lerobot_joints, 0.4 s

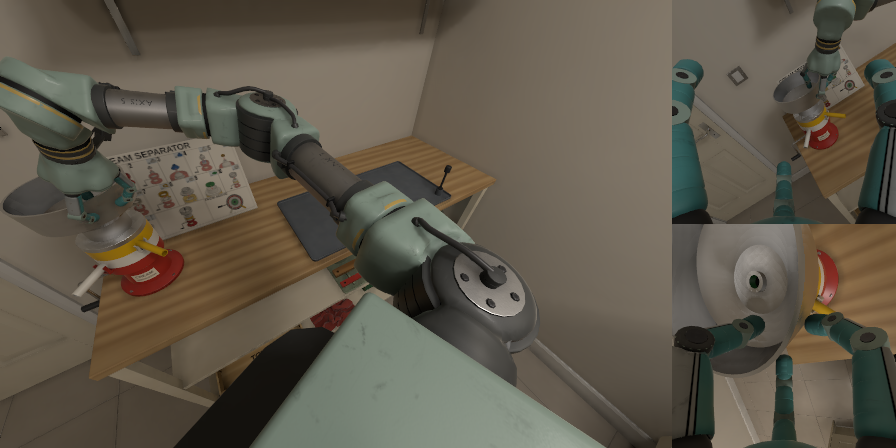R joints 99 17 -83 73 -131 94 14, 682 -42 316, 47 15 -87, -84 -22 -49, 43, tips 0 -28 146, 26 15 147, -26 15 147. L joints 65 60 -14 144 -133 79 -68, 440 187 518, 80 -60 -9, -60 -80 3, 142, tips 0 82 147, 71 -41 147, -71 -41 147. Torso joints 381. Base. Head -52 45. Camera 76 -62 618, 43 -56 -71, -79 -62 0
{"right_j1.pos": 99.2, "right_j2.pos": 16.5, "right_j3.pos": -83.2, "right_j4.pos": 72.9, "right_j5.pos": -131.5, "right_j6.pos": 93.9, "right_j7.pos": 14.3, "right_grip.pos": 30, "right_thumb_x.pos": 0.0, "right_thumb_y.pos": -28.4, "right_thumb_z.pos": 146.3, "right_index_x.pos": 25.7, "right_index_y.pos": 15.1, "right_index_z.pos": 147.1, "right_middle_x.pos": -25.6, "right_middle_y.pos": 15.0, "right_middle_z.pos": 146.6, "left_j1.pos": 64.6, "left_j2.pos": 59.6, "left_j3.pos": -14.5, "left_j4.pos": 143.7, "left_j5.pos": -132.7, "left_j6.pos": 78.8, "left_j7.pos": -68.0, "left_grip.pos": 100, "left_thumb_x.pos": 0.0, "left_thumb_y.pos": 82.0, "left_thumb_z.pos": 146.6, "left_index_x.pos": 71.1, "left_index_y.pos": -41.0, "left_index_z.pos": 146.5, "left_middle_x.pos": -71.1, "left_middle_y.pos": -41.0, "left_middle_z.pos": 146.5, "t1.pos": 380.7, "forward.pos": 0.0, "left.pos": 0.0, "turn_left.pos": 0.0, "pan.pos": -51.9, "tilt.pos": 45.1}

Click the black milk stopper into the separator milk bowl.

{"right_j1.pos": 102.9, "right_j2.pos": 16.0, "right_j3.pos": -82.9, "right_j4.pos": 70.6, "right_j5.pos": -129.5, "right_j6.pos": 96.3, "right_j7.pos": 11.9, "right_grip.pos": 30, "right_thumb_x.pos": 0.0, "right_thumb_y.pos": -28.5, "right_thumb_z.pos": 146.3, "right_index_x.pos": 25.5, "right_index_y.pos": 14.9, "right_index_z.pos": 147.2, "right_middle_x.pos": -24.9, "right_middle_y.pos": 14.8, "right_middle_z.pos": 146.7, "left_j1.pos": 64.6, "left_j2.pos": 59.6, "left_j3.pos": -14.4, "left_j4.pos": 143.7, "left_j5.pos": -132.7, "left_j6.pos": 78.8, "left_j7.pos": -68.0, "left_grip.pos": 100, "left_thumb_x.pos": 0.0, "left_thumb_y.pos": 82.0, "left_thumb_z.pos": 146.6, "left_index_x.pos": 71.1, "left_index_y.pos": -41.0, "left_index_z.pos": 146.5, "left_middle_x.pos": -71.1, "left_middle_y.pos": -41.1, "left_middle_z.pos": 146.5, "t1.pos": 380.7, "forward.pos": -0.1, "left.pos": 0.0, "turn_left.pos": 0.0, "pan.pos": -51.8, "tilt.pos": 45.1}
